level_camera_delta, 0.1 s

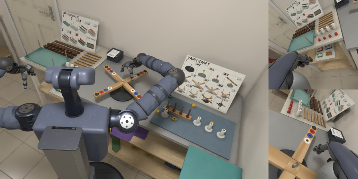R 4 851 1034, -6 100 -3, -63 -2 77, 96, tips 15 -12 123, 24 106 124, 6 106 125, -10 40 66, -21 39 60. L -581 766 831, 0 100 0, -1 0 -100, 96, tips 15 12 123, 21 -106 124, 4 -106 125, -13 -107 122, -28 -104 102. Base. Camera 1009, 5 69 72, 100 -7 0

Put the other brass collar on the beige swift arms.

R501497499t500500500i500500500m500499500r500501500l500500500 L500500500 B500500500
